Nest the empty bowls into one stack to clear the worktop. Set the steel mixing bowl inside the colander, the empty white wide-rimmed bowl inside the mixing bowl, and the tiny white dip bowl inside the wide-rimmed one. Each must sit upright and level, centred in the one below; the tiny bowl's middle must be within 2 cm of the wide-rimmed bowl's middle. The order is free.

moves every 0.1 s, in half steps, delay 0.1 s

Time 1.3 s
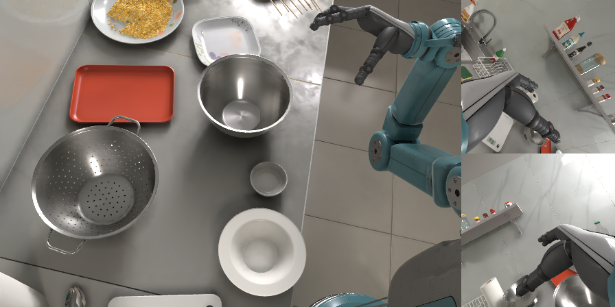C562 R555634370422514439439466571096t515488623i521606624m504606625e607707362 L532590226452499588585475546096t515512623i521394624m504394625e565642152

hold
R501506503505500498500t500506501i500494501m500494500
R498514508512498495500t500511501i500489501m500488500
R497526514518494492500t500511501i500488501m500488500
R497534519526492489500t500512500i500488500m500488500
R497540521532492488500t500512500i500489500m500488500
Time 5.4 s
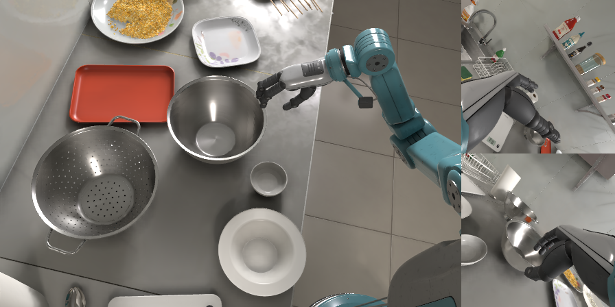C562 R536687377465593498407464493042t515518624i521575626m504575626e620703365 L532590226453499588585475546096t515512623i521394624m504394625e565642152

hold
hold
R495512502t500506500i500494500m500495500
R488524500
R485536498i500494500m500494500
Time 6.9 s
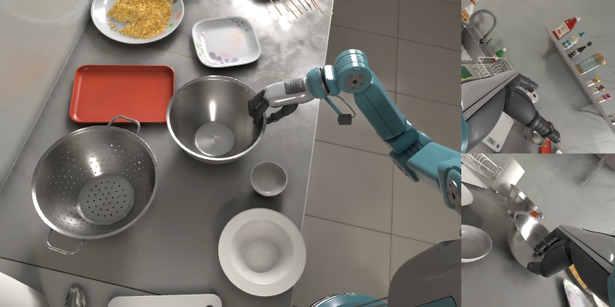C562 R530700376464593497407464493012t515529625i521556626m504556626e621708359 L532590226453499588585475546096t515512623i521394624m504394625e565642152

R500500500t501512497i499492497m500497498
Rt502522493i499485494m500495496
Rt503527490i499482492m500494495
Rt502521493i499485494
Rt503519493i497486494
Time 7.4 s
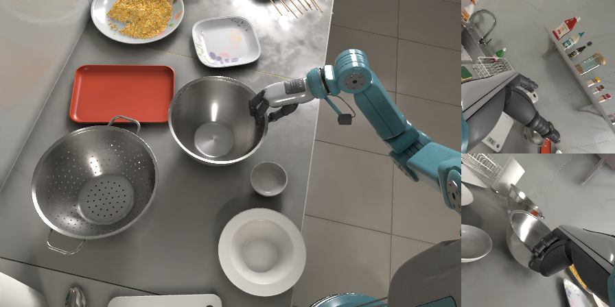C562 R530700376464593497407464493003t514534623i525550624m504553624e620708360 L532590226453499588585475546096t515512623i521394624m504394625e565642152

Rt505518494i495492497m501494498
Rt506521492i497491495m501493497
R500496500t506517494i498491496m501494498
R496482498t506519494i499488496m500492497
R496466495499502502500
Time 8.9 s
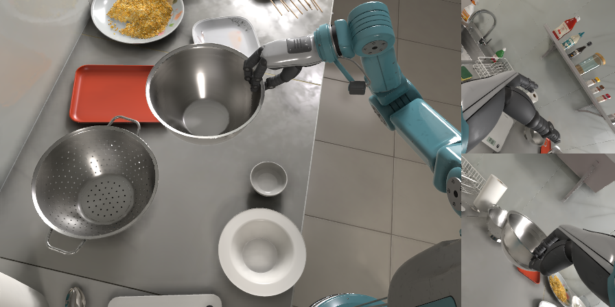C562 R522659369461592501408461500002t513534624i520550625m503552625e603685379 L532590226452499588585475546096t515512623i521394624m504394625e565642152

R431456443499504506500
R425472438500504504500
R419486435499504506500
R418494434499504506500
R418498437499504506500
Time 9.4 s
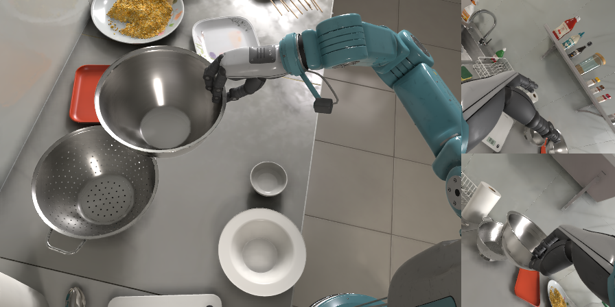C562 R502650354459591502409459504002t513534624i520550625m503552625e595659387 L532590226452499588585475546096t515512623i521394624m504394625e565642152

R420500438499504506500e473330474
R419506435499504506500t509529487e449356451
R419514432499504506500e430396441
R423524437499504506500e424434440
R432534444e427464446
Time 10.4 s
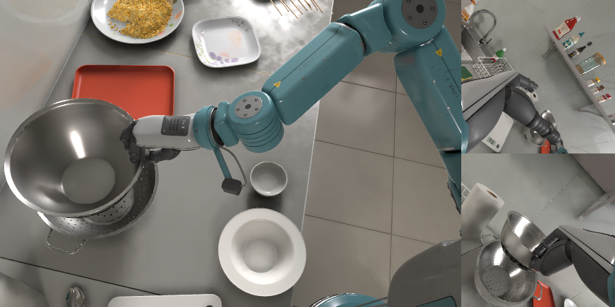C562 R471659330456590505411455510002t514534624i520550625m503553625e572614369 L532590226453499588585475546096t515512623i521394624m504394625e565642152

hold
hold
hold
R502498501501500503500
hold
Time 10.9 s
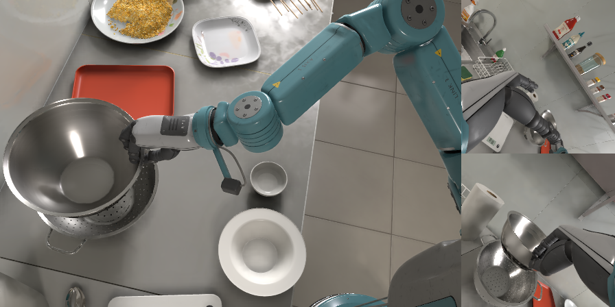C562 R471659330455589505411455510002t514534624i520550625m503553625e572614369 L532590226453499588585475546096t515512623i521394624m504394625e565642152

R502496501
hold
hold
hold
R500518504500500500500
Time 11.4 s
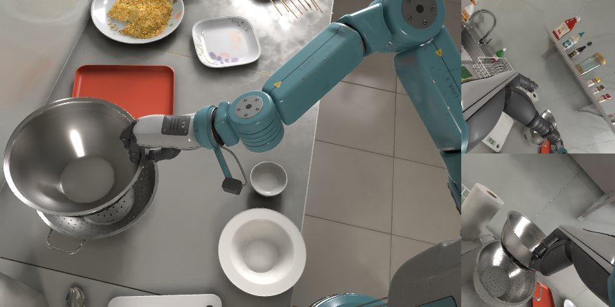C562 R471659330455589505411455510002t514534624i520550625m503553625e572614369 L532590226453499588585475546096t515512623i521394624m504394625e565642152

R500540509500500496500
R499558513501500494500t510529487
R500564516502500492500
R501570514502500492500
R501570510503500495500t505525489i498479490m502490495
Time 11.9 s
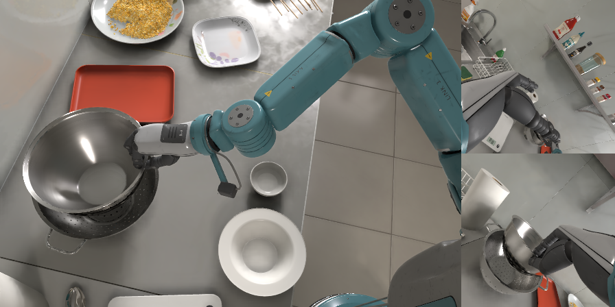C562 R471672333460592506409460509000t518538623i521551626m503550624e570617370 L532590226453499588585475546096t515512623i521394624m504394625e565642152

R501560507501500498500
R500550504501500498500
R501536503
R500522500
R500512500t502526488
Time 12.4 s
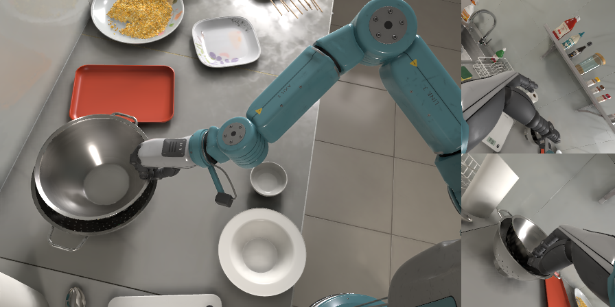C562 R472685334463592508408462509000t519538623i521549625m506549624e567623370 L532590226453499588585475546096t515512623i521394624m504394625e565642152

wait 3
R499504502t501514495i498489496m499496498
R497502501t501500500i500499500m500499500
R504498502t500499500i500501500m500501500
R511494501t500499500i501502500m501502500
R518486501t500499500i500503501m501502500
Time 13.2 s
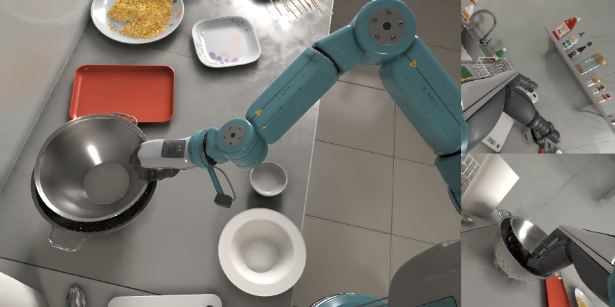C562 R472685334463592508408462509000t519536624i521550626m506550625e567623370 L532590226453499588585475546096t515512623i521394624m504394625e565642152

R522478498t500498499i500503500m501503499
R517470498t499492500i500513500m500511501
R512466500t498490500i500519497m498512500
R504466500t497491501i500517498m498513501
R503474499t498497501i500507500m498507501
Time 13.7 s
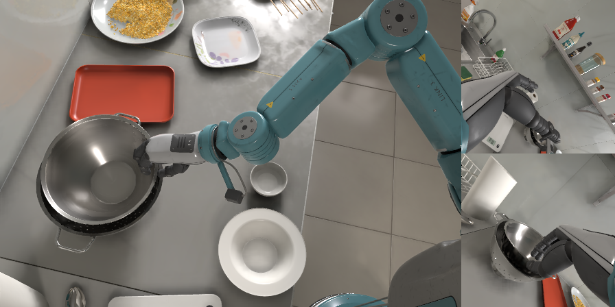C562 R476679334462592507408462509016t518529624i521560625m507560625e571621372 L532590226453499588585475546096t515512623i521394624m504394625e565642152

R501486498t498501500i500500501m499503500
R500494500t499503500i500497501
Rm499500500
hold
hold
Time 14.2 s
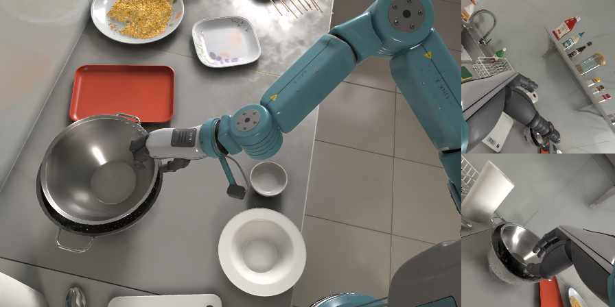C562 R476675334463592507408462509024t515527624i521567625m504566625e572620372 L532590226453499588585475546096t515512623i521394624m504394625e565642152

hold
hold
R500502500
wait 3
R494498511499492497500t500504500i500496500m500495500
R487498523500480496500
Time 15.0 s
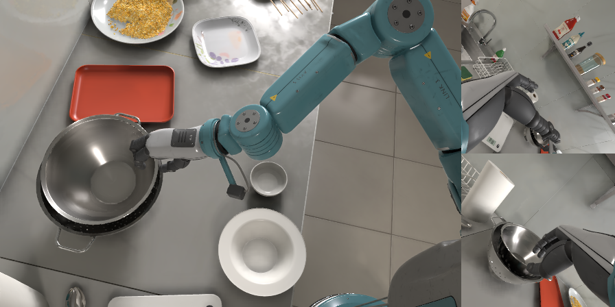C562 R476676334463593507408462508024t515528624i521567625m504566625e572620372 L532590226453499588585475546096t515512623i521394624m504394625e565642152

R481496535498470495500t500504500i500496500m500495500
R480494541498466495500t500504500i500496500m500494500
R480492537499470497500t500504500i500496500m500495500
R482492533500474500500t500504500i500495500m500494500e502492496
R484494530498476499500t500504500i500495500m500494500e495514504
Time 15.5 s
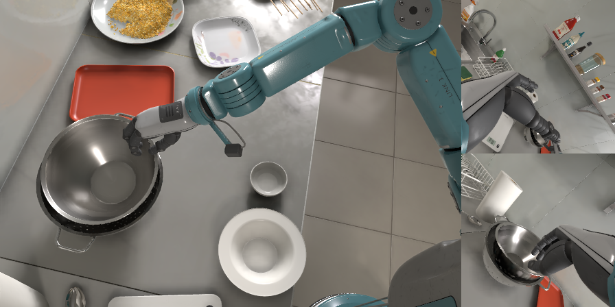C562 R471675343466594497407466485010t515534624i521560625m504558626e575618373 L532590226453499588585475546096t515512623i521394624m504394625e565642152

R481496531499476497500t500504500i500495500m500494500e494542515
R479494534500474496500t500504500i500495500m500495500e488564518
R480496539500470496500t500504500i500495500e478564511
R475498550499464497500t500504500i500495500e461552492
R471502553499464497500t500504500
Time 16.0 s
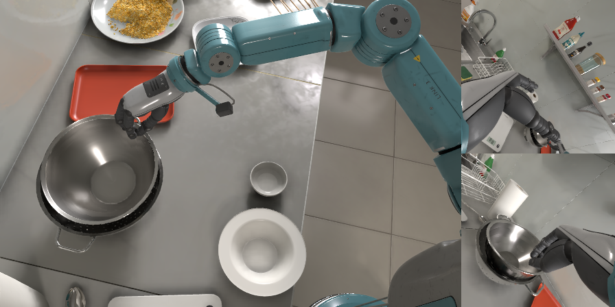C562 R466673352471595489412469464000t516539624i521553626m504551626e572629375 L532590226453499588585475546096t515512623i521394624m504394625e565642152

R471508548500476500500t500505499i500496499m500498499
R476516539499488502500t501514495i499490496m501495497
R486520522t502518492i498487494m501494496
R493520505t501512495i499491496m500497498
R497520496t501504498i500496498m499500500
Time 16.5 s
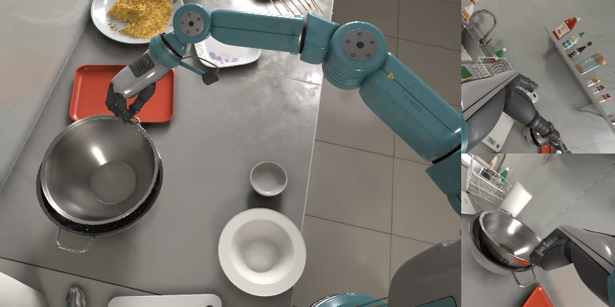C562 R461677361474595483419469451000t515543624i521551625m505548624e561637369 L532590226453499588585475546096t515512623i521394624m504394625e565642152

R498522495t501501499i501498499m499501500
R498524495m500498500
R497520496t500502499m501500500
R500518500t501512495i499490496m501496498
R500514500t503522490i498483492m501493496
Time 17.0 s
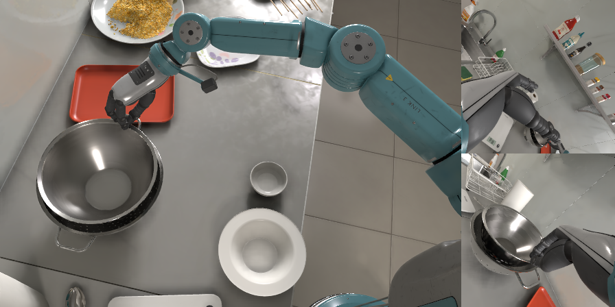C562 R460680360473595484419468451000t515543623i522552625m504549624e561638369 L532590225453499588586475546096t515512623i521394624m504394625e565642152

R500502500t503525488i497481491m501492496
R500484500m501490496
R504460500t505524489m500493496
R509452500i498481491
R506468501
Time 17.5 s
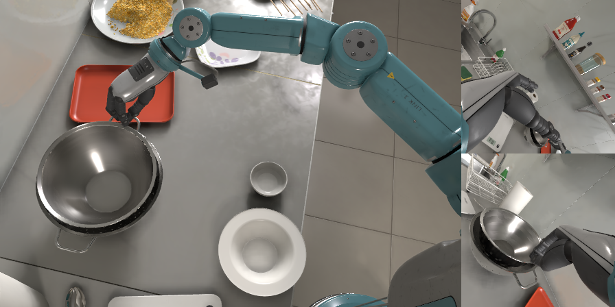C562 R461675360473595484419469451000t515545623i522551625m506548624e561637369 L532590226453499588585475546096t515512623i521394624m504394625e565642152

hold
Ri497482491
Rt504521489i497483492m501494497
Rt503515493i498487494m501496498
R513496493500498500500t502508495i499493497m500501500
R533490486499496502500t501489500i500509501m499515502
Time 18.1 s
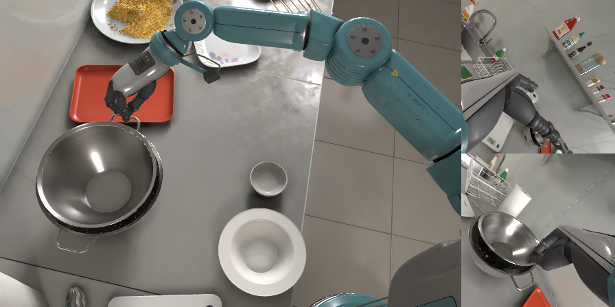C562 R461673360473595484419469451000t514547622i523550625m503548624e562635370 L532590226453499588585475546096t515512623i521394624m504394625e565642152

R558488477498492504500t499472502i500525502m499524502
R582492468495490504500t499469502i500527501m500526501
R594502463495488504500t500476501i500521500m501518500
R597510460495488504500i499510499m501510500
R596518459495488504500t501496500i499504499m501504500
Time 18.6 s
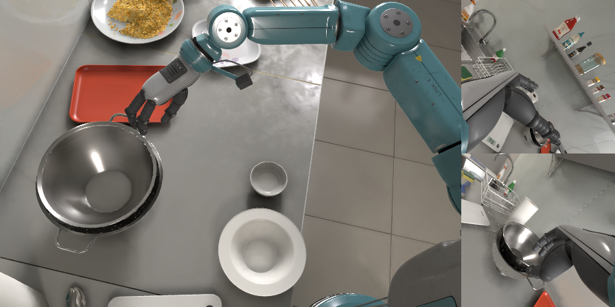C562 R477671353472594480423465446042t514518624i523575627m503574626e579637381 L532590226453499588586475546096t515512623i521394624m504394625e565642152

R596524459494488503500
R596528462494488503500t500500501i499500500
R596530462495488504500
R595528461495488504500t501502501i499499500
R595528461495488504500e574562498
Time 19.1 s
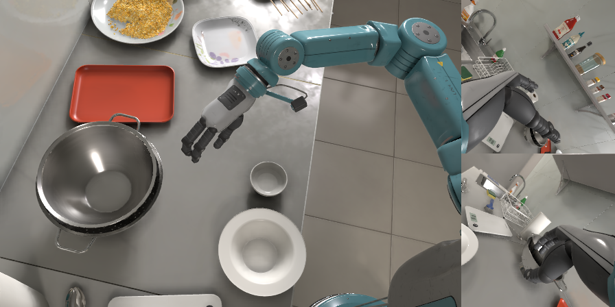C562 R502677342469591473431459440049t514514624i522579626m504578626e600654388 L532590226453499588586475546096t515512623i521394624m504394625e565642152

R594532463495488504500t501501500
R591538463496488503500
R587544461495488502500
R583552461495488502500
R576560462495488504500
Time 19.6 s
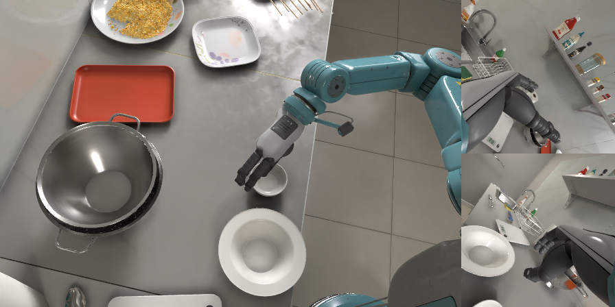C562 R526686332469589467439454436047t515516625i521578626m504578626e621670386 L532590226453499588585475546096t515512623i521394624m504394625e565642152

R569564462495490504500e568536467
R557560467496492503500
R543548476497494501500
R526528487
R510512494500498500500
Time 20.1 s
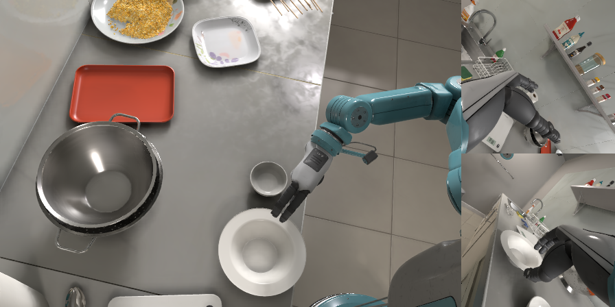C562 R543701323468587461445450433047t515516624i521578626m504578626e637680377 L532590226453499588585475546096t515512623i521394624m504394625e565642152

hold
hold
hold
R496508498t500504500i500495500m500495500
R492520493t500505500i500494500m500494500
